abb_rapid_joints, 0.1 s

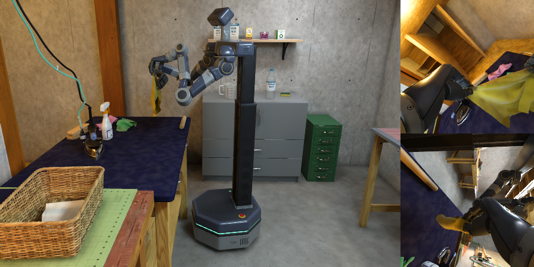R joints 50 60 -57 83 115 -101 -131, 461 -137 1128, 36 68 -64, -87 49 3, 0, tips 15 39 124, 22 52 126, 4 50 125, -12 47 121, -27 49 110. L joints 5 60 -36 117 15 -106 23, 498 35 1246, 41 -2 -91, -86 34 -39, 0, tips 15 -40 126, 21 -51 126, 4 -50 126, -13 -47 122, -27 -49 109. Torso joints 679. Base. Camera 493 2037 1511, -14 -94 -32, -99 14 0
T_ROB_R: MoveAbsJ [49.5,59.6,-57.2,82.8,114.7,-101.0,-131.1], vmax, fine, tool0;
T_ROB_R: g_MoveTo 0.0;
T_ROB_R: Set_thumb [14.7,39.0,124.5];
T_ROB_R: Set_index [22.4,52.2,126.1];
T_ROB_R: Set_middle [4.4,49.7,125.5];
T_ROB_R: Set_ring [-12.4,46.7,121.4];
T_ROB_R: Set_little [-27.1,48.6,109.6];
T_ROB_L: MoveAbsJ [5.3,59.7,-35.5,116.7,15.0,-106.4,23.1], vmax, fine, tool0;
T_ROB_L: g_MoveTo 0.0;
T_ROB_L: Set_thumb [15.1,-40.2,125.6];
T_ROB_L: Set_index [20.7,-50.7,125.7];
T_ROB_L: Set_middle [4.4,-49.8,125.6];
T_ROB_L: Set_ring [-12.9,-47.1,121.7];
T_ROB_L: Set_little [-27.2,-49.1,109.3];
Set_torso [679.3];
Set_base [0.0,0.0,0.0];

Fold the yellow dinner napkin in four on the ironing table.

T_ROB_R: MoveAbsJ [49.6,59.6,-57.3,82.7,114.7,-101.0,-131.2], vmax, fine, tool0;
T_ROB_R: g_MoveTo 7.6;
T_ROB_R: Set_thumb [14.7,30.0,124.5];
T_ROB_R: Set_index [21.4,66.2,127.1];
T_ROB_R: Set_middle [3.4,65.7,126.5];
T_ROB_R: Set_ring [-13.4,64.7,123.5];
T_ROB_R: Set_little [-30.1,64.5,111.6];
T_ROB_L: MoveAbsJ [5.5,59.9,-36.8,117.1,13.7,-106.2,23.4], vmax, fine, tool0;
T_ROB_L: Set_thumb [16.6,-58.6,118.9];
T_ROB_L: Set_index [19.7,-39.3,122.0];
T_ROB_L: Set_middle [4.7,-45.8,123.6];
T_ROB_L: Set_ring [-12.9,-47.3,121.7];
T_ROB_L: Set_little [-27.3,-49.2,109.3];
Set_base [0.0,0.1,0.0];
